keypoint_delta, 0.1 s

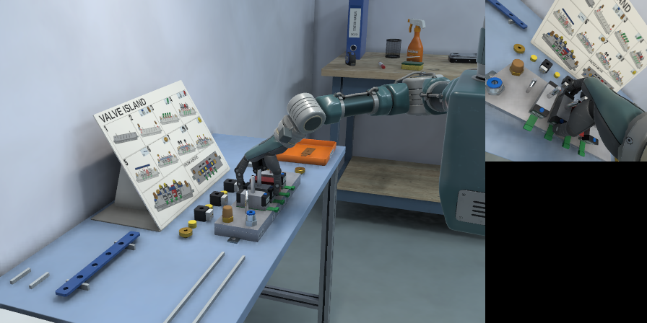R 34 495 1176, -2 100 0, -93 -2 36, 70, tips 15 4 124, 24 89 125, 6 89 125, -10 43 56, -22 42 51. Base. Camera 556, 0 34 94, 100 1 0

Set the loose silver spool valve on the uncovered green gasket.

R499480499505500499497500502t500501500i500500500m500500501r500499505l501498504 B500500500
